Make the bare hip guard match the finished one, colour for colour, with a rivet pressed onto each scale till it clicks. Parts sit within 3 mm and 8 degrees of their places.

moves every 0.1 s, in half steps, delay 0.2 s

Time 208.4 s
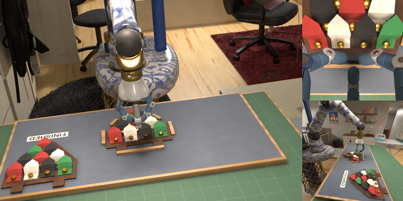C529 R478658502500600500592500461045t500468644i526516643m475516644e467553570

R492440564
R490434571t500499500
R491434573t500499500
R492442564i500499500m500499500
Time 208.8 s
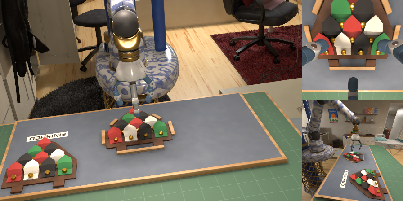C529 R477646515500600499592500461081t500452646i542525646m458525647e466544586

R495452553
R496466537t500501500
R497478522
R499490509
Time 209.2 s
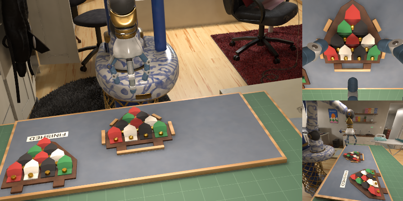C529 R475636526500600499592500460081t500451646i542524646m458525647e467539600

hold
R500500500
hold
hold
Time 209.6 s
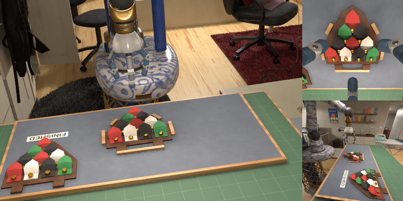C529 R475634527500600500592500460081t500452646i542524646m458525647e467539601

hold
hold
hold
hold
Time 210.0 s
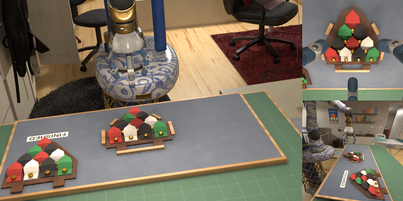C529 R475634527500600500592500460081t500452646i542524646m458525647e467539601

hold
hold
hold
hold
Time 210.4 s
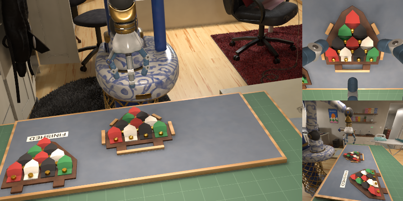C529 R475634527500600500592500460081t500452646i542524646m458525647e467539601

done
